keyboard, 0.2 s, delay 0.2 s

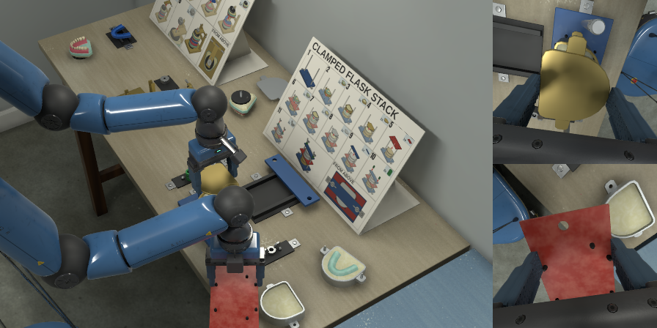R -33 1223 873, -1 100 0, 100 1 0, 86. L -84 1201 1134, 1 100 0, -85 1 -52, 84. Base. Camera 2174, -1 71 70, 100 1 0

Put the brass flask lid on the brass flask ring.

R> x11 L> a1 f19 w1 x11
